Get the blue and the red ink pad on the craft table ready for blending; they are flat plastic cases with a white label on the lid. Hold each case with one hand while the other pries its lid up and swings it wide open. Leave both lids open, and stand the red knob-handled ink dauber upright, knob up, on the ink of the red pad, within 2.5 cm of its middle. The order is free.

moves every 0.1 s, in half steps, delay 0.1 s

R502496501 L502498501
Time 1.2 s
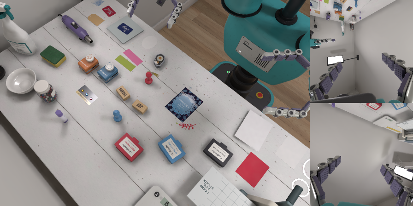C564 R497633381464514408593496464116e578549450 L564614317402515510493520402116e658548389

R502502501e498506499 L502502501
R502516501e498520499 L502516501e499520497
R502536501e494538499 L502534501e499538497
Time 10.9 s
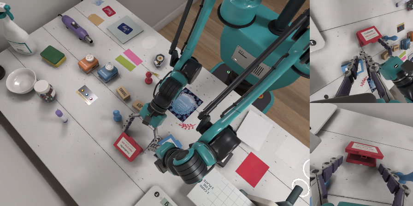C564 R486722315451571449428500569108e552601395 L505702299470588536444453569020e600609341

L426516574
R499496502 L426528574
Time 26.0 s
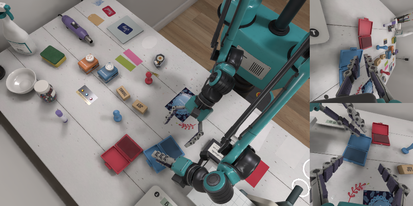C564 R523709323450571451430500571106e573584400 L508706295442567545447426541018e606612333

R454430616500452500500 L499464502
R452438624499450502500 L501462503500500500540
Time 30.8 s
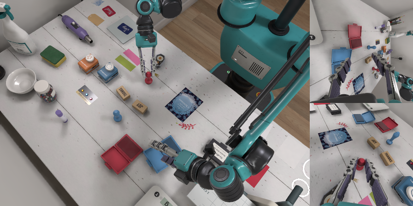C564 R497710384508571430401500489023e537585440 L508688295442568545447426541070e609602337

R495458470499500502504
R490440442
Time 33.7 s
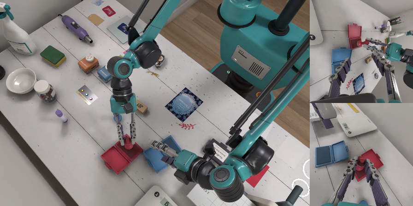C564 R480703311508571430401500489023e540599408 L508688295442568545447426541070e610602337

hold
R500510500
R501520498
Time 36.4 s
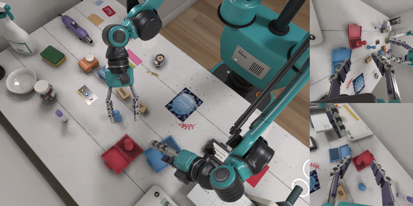C564 R478680323508571430401500489065e548584420 L508688295442567545447426541070e609602337

hold
hold
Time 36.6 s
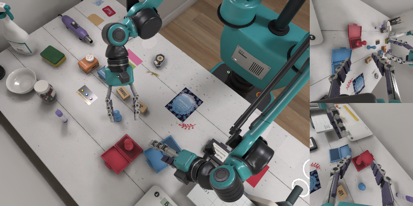C564 R478679323508571430401500489065e548584420 L508688295442568545447426541070e609602337

hold
hold
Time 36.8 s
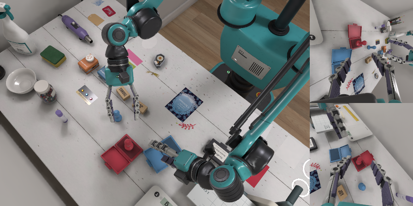C564 R478679323508571430401500489065e548584420 L508688295442568545447426541070e609602337

hold
hold
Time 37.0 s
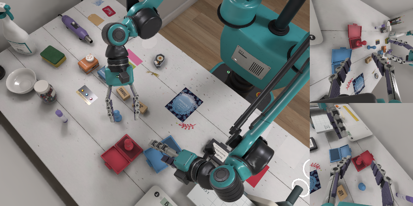C564 R478679323508571430401500489065e548584420 L508688295442568545447426541070e610602337

hold
hold
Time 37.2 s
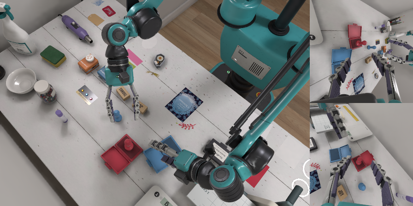C564 R478679323508571430401500489065e548584420 L508688295442568545447426541070e610602337

done
